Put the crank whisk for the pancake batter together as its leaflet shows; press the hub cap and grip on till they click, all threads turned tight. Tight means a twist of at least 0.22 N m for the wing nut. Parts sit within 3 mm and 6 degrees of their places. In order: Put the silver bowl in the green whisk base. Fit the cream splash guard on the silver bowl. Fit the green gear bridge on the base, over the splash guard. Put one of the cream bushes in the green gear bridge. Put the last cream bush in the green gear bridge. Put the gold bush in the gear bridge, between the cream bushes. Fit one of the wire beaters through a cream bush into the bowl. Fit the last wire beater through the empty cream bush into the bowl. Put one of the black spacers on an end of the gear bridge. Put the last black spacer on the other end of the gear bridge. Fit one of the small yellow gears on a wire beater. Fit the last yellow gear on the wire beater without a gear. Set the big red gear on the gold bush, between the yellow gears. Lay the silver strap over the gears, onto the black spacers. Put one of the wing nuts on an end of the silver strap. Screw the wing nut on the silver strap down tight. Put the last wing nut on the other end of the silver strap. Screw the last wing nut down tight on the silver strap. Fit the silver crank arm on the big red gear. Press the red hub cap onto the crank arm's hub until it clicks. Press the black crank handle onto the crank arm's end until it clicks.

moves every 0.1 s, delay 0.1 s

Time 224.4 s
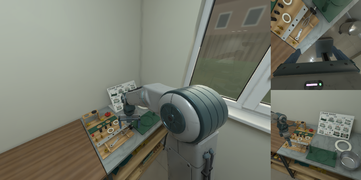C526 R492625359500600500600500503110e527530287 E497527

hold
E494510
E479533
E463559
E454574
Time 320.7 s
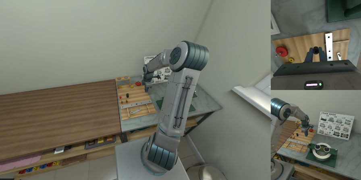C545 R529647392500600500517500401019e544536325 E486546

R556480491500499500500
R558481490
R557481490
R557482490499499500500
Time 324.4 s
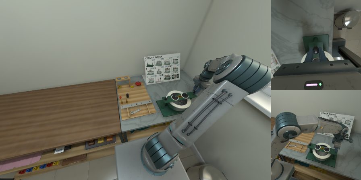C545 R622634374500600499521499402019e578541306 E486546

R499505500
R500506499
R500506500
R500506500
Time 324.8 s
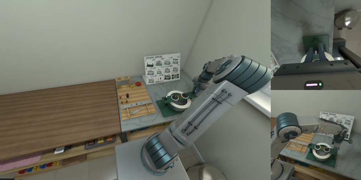C545 R622637374500600499521499402019e579542306 E486546

R500505500
R500504500
R500502500
hold
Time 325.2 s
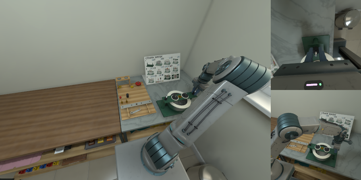C545 R622639374500600499521499402019e579542307 E486546

hold
R500500500500499500511
hold
hold
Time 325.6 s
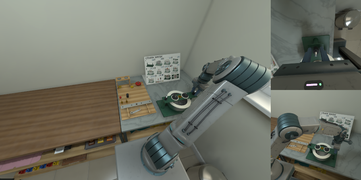C545 R622639374500600499522499402030e579542307 E486546

hold
R500493500
R500483500e498496494
R499474500500501500500
R498470500500501501500
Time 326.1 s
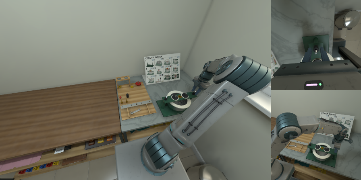C545 R622634374500600499522499402030e579542306 E486546

R487474506501502502500
R468482514501504502500
R451492520501506503516
R444501523501507503500
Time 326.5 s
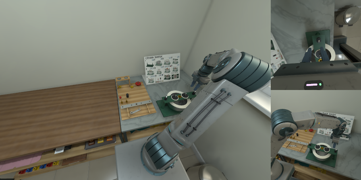C545 R616626377498600500518501402030e574538305 E486546

R443507523501508504500e486496509
R443511523501508504500
R443512524501507504500
R442513524501507504500
